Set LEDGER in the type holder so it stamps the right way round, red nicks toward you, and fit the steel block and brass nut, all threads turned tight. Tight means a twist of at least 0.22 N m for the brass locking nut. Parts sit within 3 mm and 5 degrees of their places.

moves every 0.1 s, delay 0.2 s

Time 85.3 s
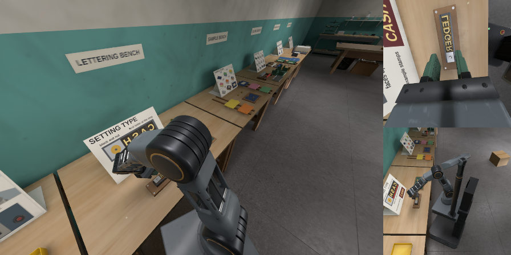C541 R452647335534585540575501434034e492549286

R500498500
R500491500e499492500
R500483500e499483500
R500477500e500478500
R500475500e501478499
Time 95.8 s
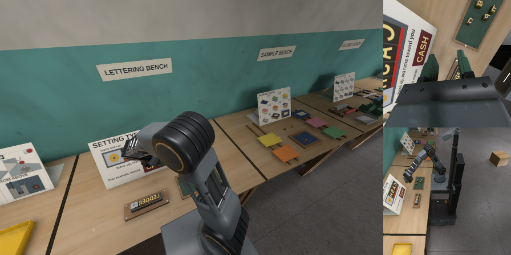C541 R457645348536587534582489444044e493549291

R522502546493489500500
R524505546494489502500
R525509546494489503500
R525512544495489503500
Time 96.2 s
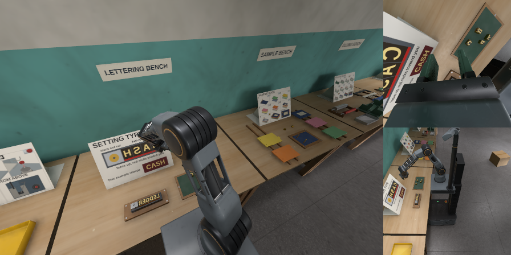C541 R467645368533590528590479462044e496551300

R526514543498489504500
R527516544501489506500
R527518542502490507500
R528520540503490507500
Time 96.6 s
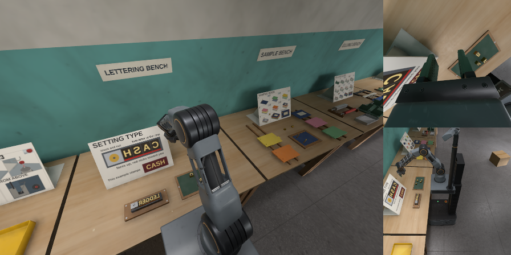C541 R478649385525593527595481477044e500556311

R529522539504490507500
R529524538506490505500
R529526537509490504500
R528527536510490504500
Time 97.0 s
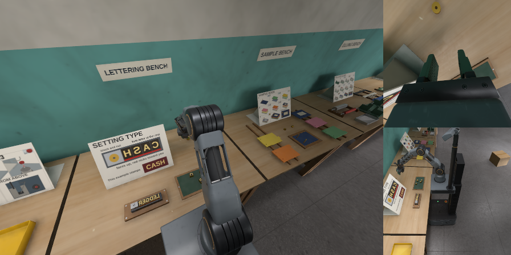C541 R492659406509594534600493493044e506562322

R526528535510490504500
R516527536510491504500
R502523536509492503500
R481514530505495502500
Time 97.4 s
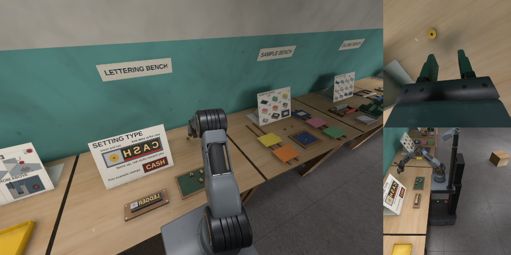C541 R504671421498588547600498508044e513572332

R465508521
R466511513
R477518508
R489520504
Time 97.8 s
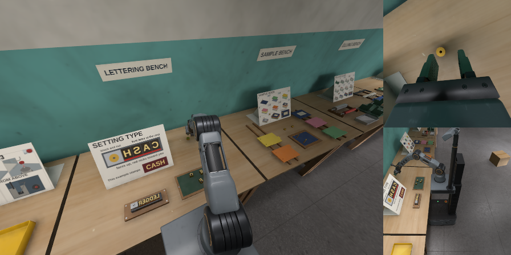C541 R495677434493585552599500514044e511584340

R496517501
R499509499
hold
hold
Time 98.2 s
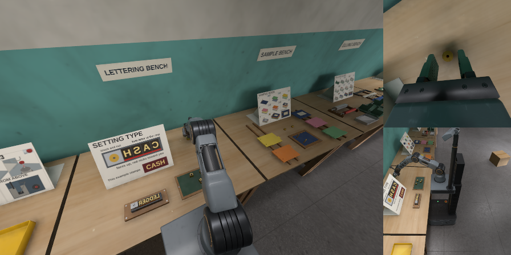C541 R491685435493585552599500514044e508591343

hold
R498507504500500500497
R497514507500500500497
R498517506
R498516505501500500500
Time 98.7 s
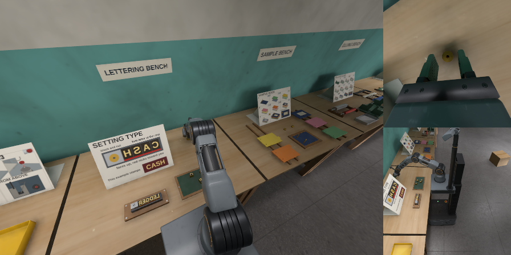C541 R491686436493585552599500514044e507593344

R499515502
R500513500
R500507500
R500502500
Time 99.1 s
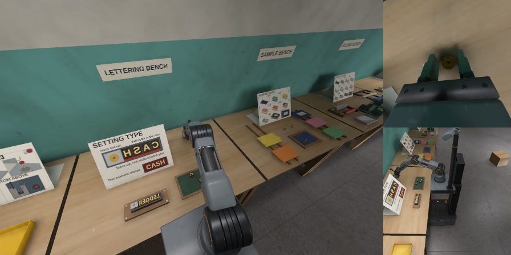C541 R490694438493585553599500514041e507600345

R500500500
R500500500500500500474
hold
hold
hold
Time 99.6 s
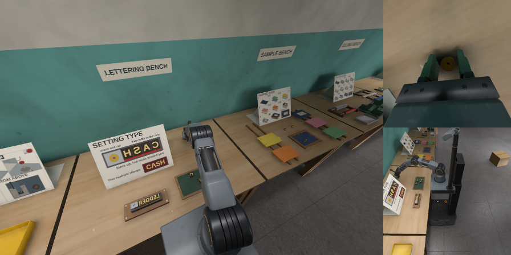C541 R490696438493585553599500514041e507602346

hold
hold
hold
hold
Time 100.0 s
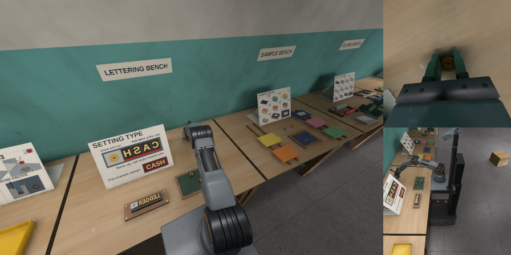C541 R490696438493585553599500514029e507602346

R500491500
R501482499
R505474494
R511471486
R519472476
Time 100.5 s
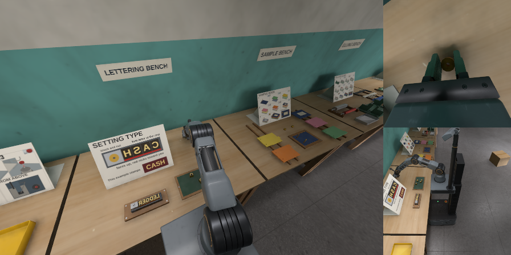C541 R490690437493585553599500514029e507599345

R526476467
R526476462
R519475462499499500500
R508475465496494499500
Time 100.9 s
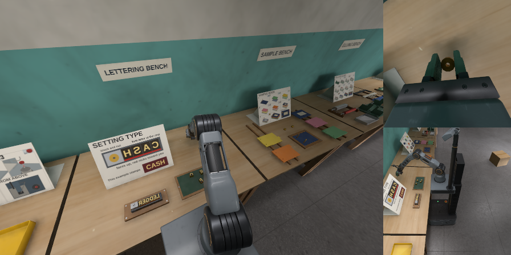C541 R499678425492584553599500514029e511581339

R495476469493488499500
R484476473491485500500
R476475474490484500500
R473475475491483499500
